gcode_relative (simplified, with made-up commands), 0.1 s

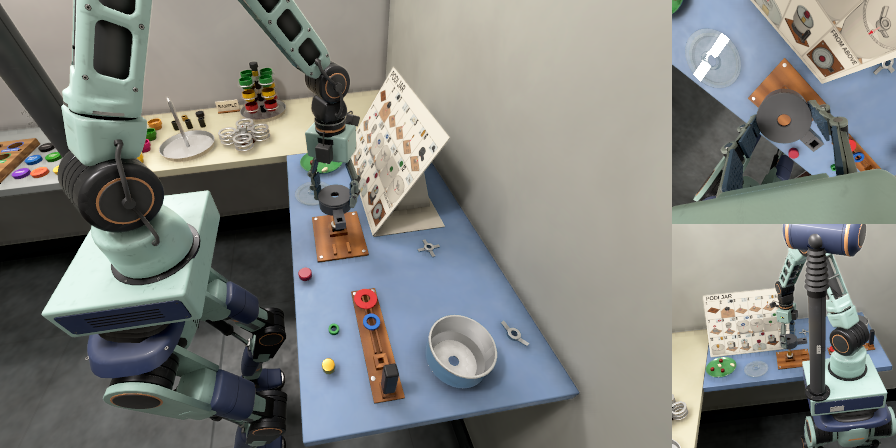R 376 196 929, 0 0 -100, 87 -49 0, 82. Base. Camera 320 -415 1435, 6 71 -70, 99 -14 -5

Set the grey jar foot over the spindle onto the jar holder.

G91 G1 X-0.1 Y0.0 Z-7.2 A0.0 B0.0 C0.0 S76.1
